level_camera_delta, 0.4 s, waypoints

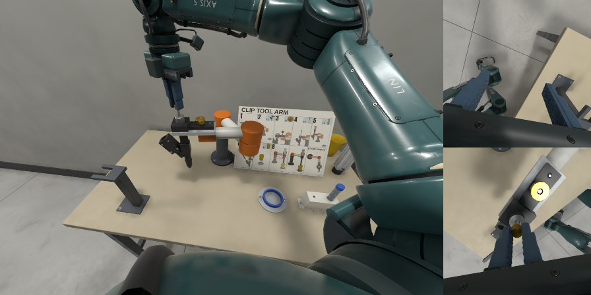R -124 174 386, 0 100 0, 79 0 -61, 14. L -473 270 70, 0 100 1, -5 -1 100, 78. Base. Head -22 41. Camera 566, 0 65 76, 100 0 0

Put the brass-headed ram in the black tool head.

R500523500500500500522 L500500500 B500500500
